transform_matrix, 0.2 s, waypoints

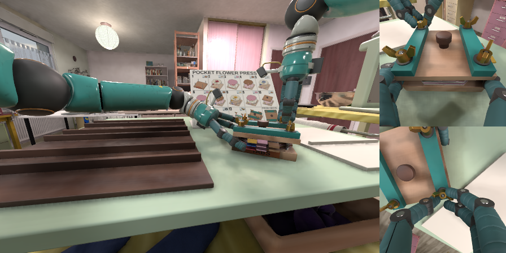R 533 -211 876, 0 0 -100, 84 -54 0, 5, tips 0 -12 145, 12 12 147, -12 8 145. L 529 -105 823, -31 -85 -42, -93 37 -7, 117, tips 0 68 146, 12 -67 146, -12 -65 147. Base. Camera 184 9 926, 97 9 -23, 9 -100 0
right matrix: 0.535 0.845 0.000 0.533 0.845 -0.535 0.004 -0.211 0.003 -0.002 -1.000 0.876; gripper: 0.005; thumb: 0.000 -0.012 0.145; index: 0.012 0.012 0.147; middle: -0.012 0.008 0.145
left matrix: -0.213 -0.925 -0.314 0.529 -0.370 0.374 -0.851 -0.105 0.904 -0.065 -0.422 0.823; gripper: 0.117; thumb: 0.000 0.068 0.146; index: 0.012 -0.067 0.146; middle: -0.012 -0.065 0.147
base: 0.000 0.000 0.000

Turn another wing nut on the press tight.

right matrix: 0.833 0.554 0.002 0.531 0.554 -0.833 0.003 -0.210 0.004 -0.002 -1.000 0.876; gripper: 0.000; thumb: 0.000 -0.008 0.143; index: 0.012 0.007 0.145; middle: -0.012 0.007 0.145
left matrix: -0.219 -0.925 -0.312 0.528 -0.371 0.374 -0.850 -0.106 0.903 -0.071 -0.425 0.820; gripper: 0.102; thumb: 0.000 0.038 0.149; index: 0.012 -0.056 0.148; middle: -0.012 -0.034 0.151
